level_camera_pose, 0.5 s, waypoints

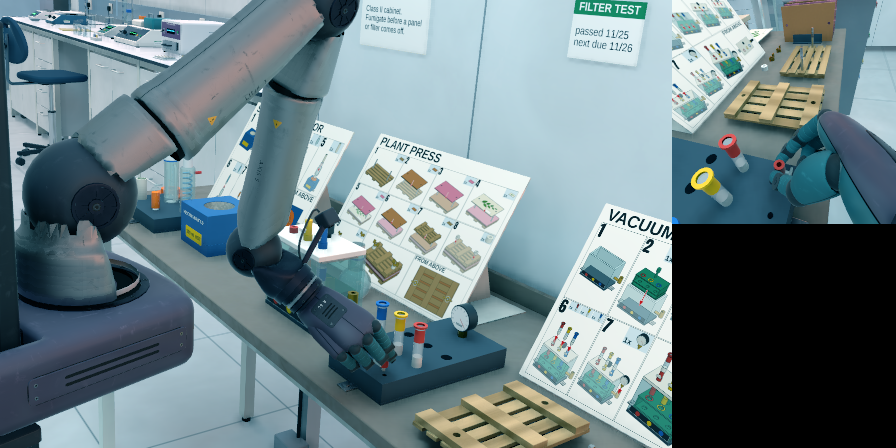R 100 491 997, 56 73 39, 57 0 -82, 1, tips 15 35 124, 16 58 125, 6 44 69, -10 40 61, -21 40 54. Base. Camera 1340, 2 29 96, 100 -7 0
R525623499556573539557500418001t500500500i500500500m500500500r500500500l500500500 B500500500

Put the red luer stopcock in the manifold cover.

R514604517555573541559500419000t500504499i500495498m500500497r500502498l500500498
